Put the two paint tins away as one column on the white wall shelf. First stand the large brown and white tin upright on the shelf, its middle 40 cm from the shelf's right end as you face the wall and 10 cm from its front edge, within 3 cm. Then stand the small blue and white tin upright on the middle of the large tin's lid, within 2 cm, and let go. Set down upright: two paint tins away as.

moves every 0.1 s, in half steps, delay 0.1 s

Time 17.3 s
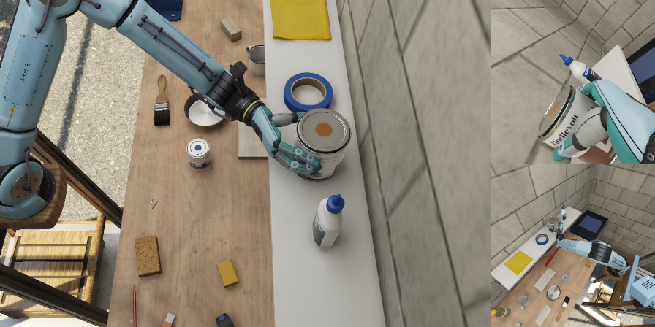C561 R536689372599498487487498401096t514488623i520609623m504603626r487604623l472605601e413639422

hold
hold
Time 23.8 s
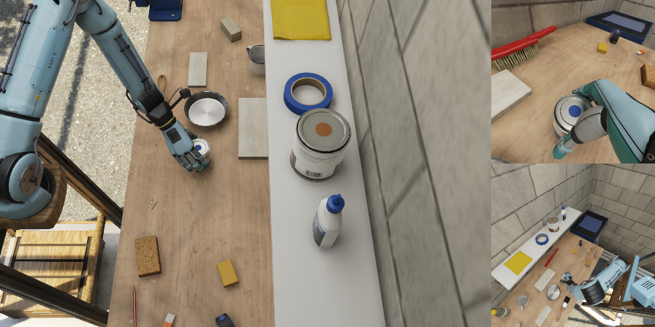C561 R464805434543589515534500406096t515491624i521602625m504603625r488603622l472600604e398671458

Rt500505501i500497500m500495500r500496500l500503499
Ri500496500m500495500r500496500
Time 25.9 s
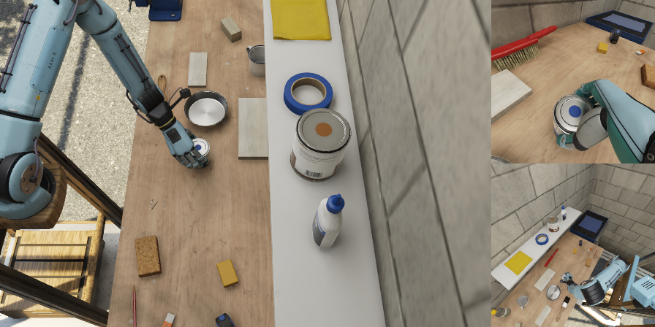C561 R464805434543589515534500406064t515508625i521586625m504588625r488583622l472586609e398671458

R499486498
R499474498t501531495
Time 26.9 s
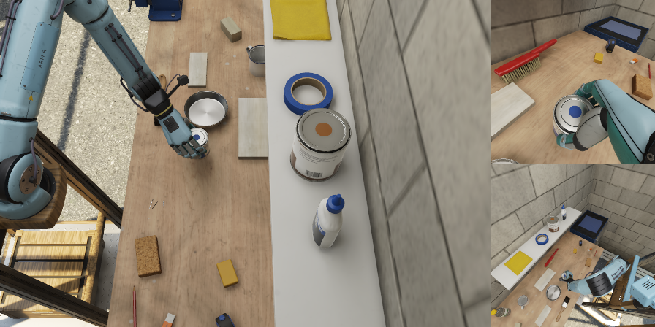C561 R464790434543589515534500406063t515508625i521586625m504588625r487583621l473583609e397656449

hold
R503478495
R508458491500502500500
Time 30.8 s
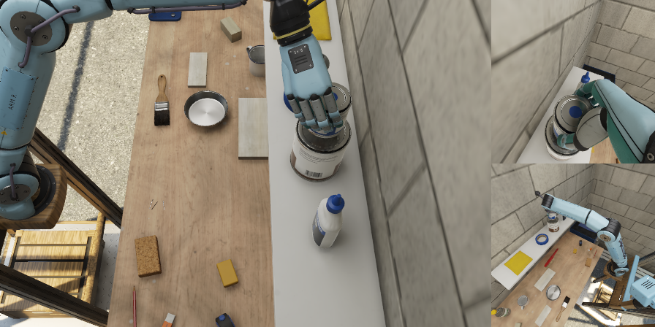C561 R539661372544590500504498400063t514508625i521586625m504588625r487583621l473583609e417627391

R498496499
hold
R498502499
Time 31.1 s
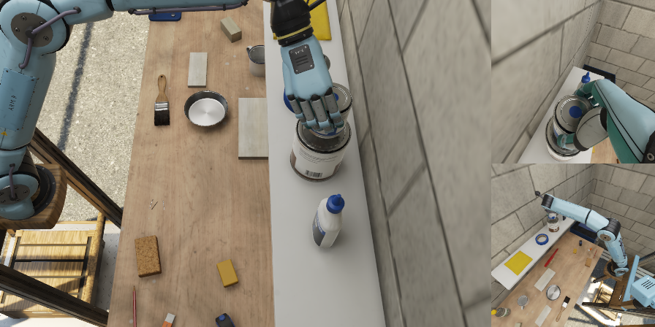C561 R539661372544590500504498400063t514508625i521586625m504588625r487583621l473583609e417627390

R496514501
R496522501502500501500
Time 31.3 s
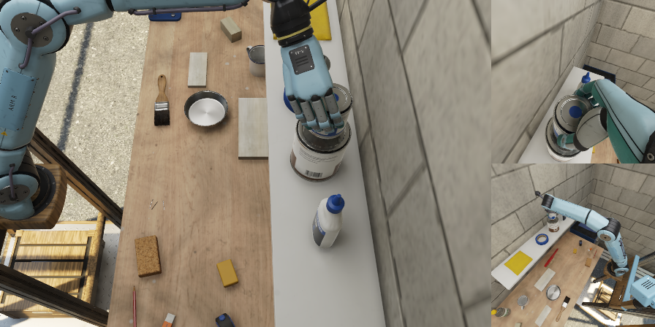C561 R539662371544590500504498400063t514508625i521586625m504588625r487583621l473583609e417626391

R496526501
R496524499t502531495r501496500
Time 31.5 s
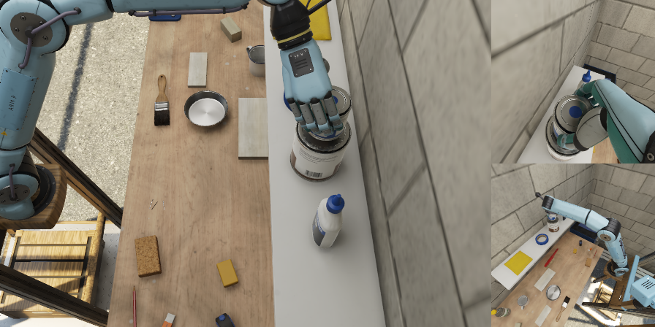C561 R539664372544590500504498400063t514508625i521586625m504588625r487583621l473583609e417626390

R496522499
R496516501
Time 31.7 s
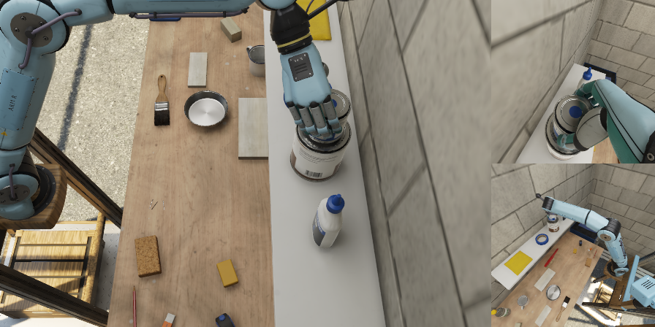C561 R539666372544590501504499400063t514508625i521586625m504588625r488583621l473583609e417626390

R496508501
hold
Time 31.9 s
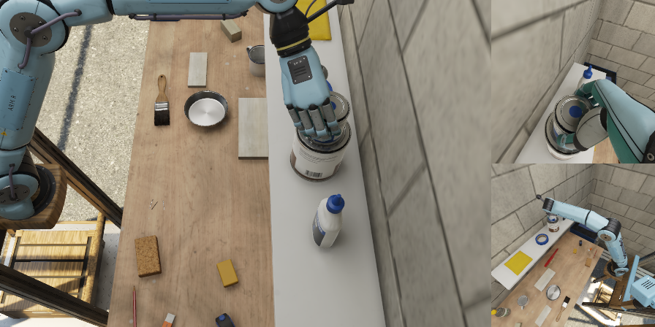C561 R538667372544590501504499400063t515508625i521586625m504588625r488583621l473583609e417626390

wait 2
Rt500516499i499490500m500495500r500498500
R498502501t499500500i500499500m500499500r499500500
R499500502t500499500i500501500m500501500r500501500l500501500
R498496501
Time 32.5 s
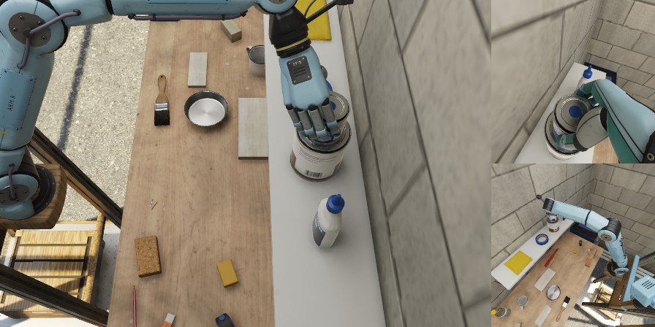C561 R538667372544590501504499400067t516506625i521587625m504589626r487583621l472583609e417626390

R490484501502500499500t500501500i500501500m500501500r501501500l500502500
R481466499t500499500m500501500r500502500l500502500
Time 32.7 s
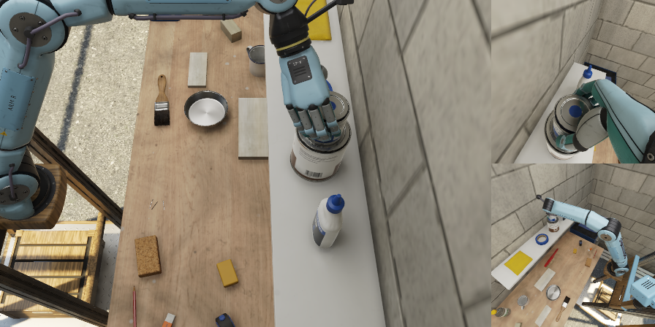C561 R538667372544590501504499400068t516506625i521588625m504590626r488584621l472584609e417626390

R460442499501500496500t500495500i500505500m500505500r500506500l500505500
R439422499501500496500t500490500i500509500m500508500r500512500l500510498
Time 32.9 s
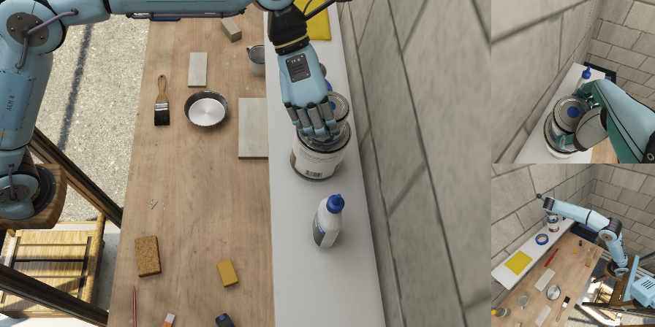C561 R536663372544590501504499400071t516504625i521590625m504591626r488587622l472587609e415625389

R411418501500500494500t500489500i500512500m500510500r500512500l500512496
R389422499500500494500t500490499i500507500m500510500r500510500l500509496
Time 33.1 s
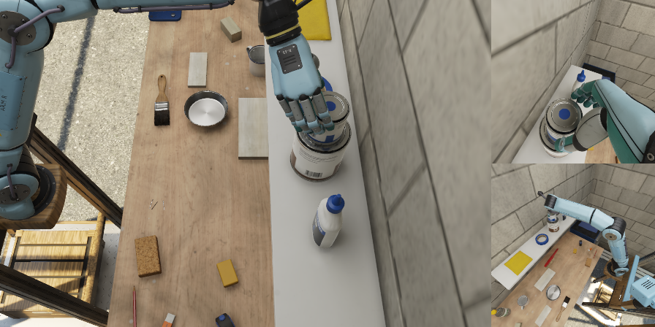C561 R531657372546589501504499400087t515496625i521599626m504598626r488596622l472594608e409622387

R375434499502500493500t500491498i500507499m500510499r500511500l500507497
R374446497502500493500i500505498r500509500l499508496
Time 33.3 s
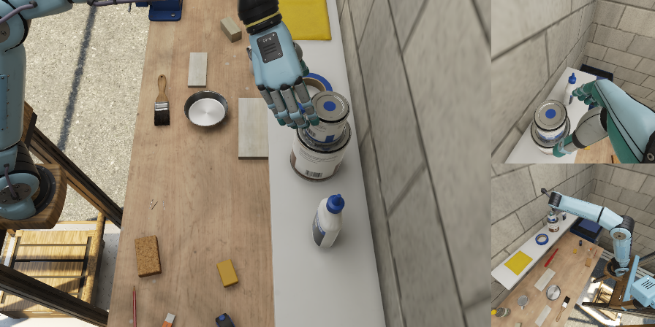C561 R521651372548588502504500400096t515491624i521602625m504604626r488602622l473598606e399617384

R393460498m500503500
R418472499
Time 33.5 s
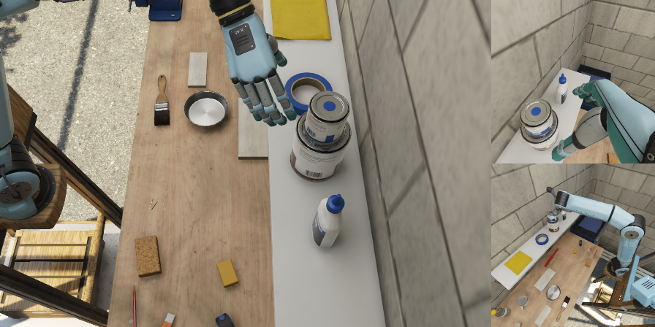C561 R512647372550587502504500400096t515488623i521606624m504607625r488607622l472603603e390614379

R452484499
R475490501500500500500
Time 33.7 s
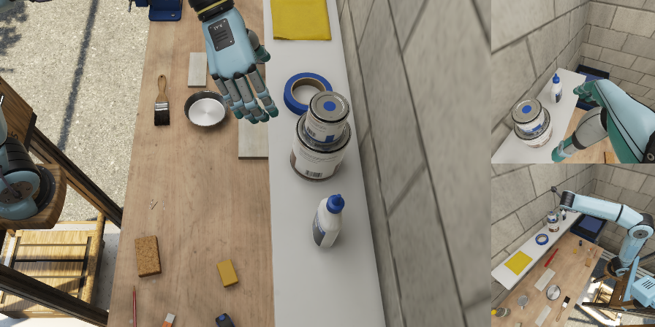C561 R507646371550587502504500400096t515487623i522606624m504607625r488607622l471604602e385613376

hold
R496498501
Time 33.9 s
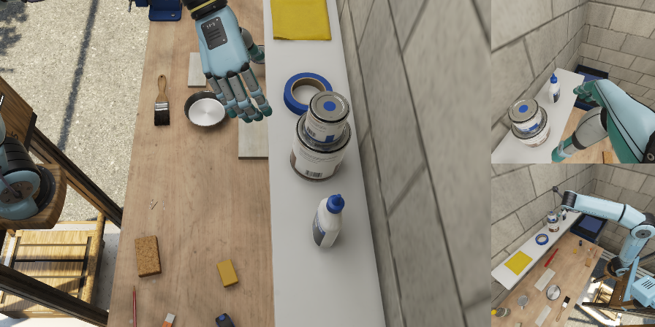C561 R506645372550587502504500400096t515487623i522606623m504607625r488607622l471604602e384613376

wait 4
R497498503
hold
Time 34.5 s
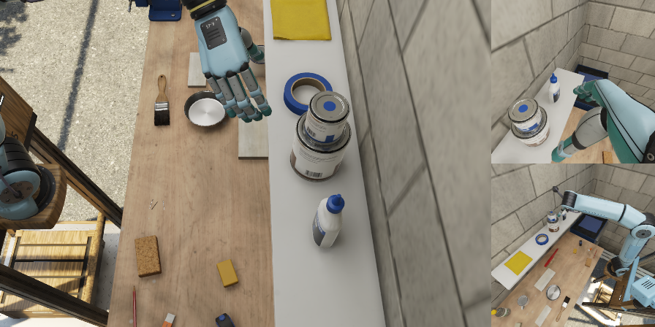C561 R506645372550587502504500400096t515487623i522606623m504607625r488607622l471604602e384613376

hold
hold
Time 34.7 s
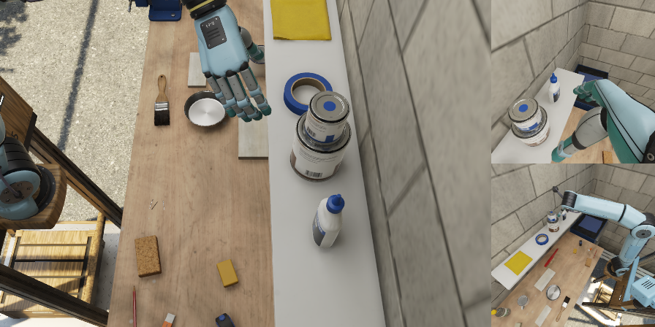C561 R506645372550587502504500400096t515487623i522606623m504607625r488607622l471604602e384613376

hold
hold
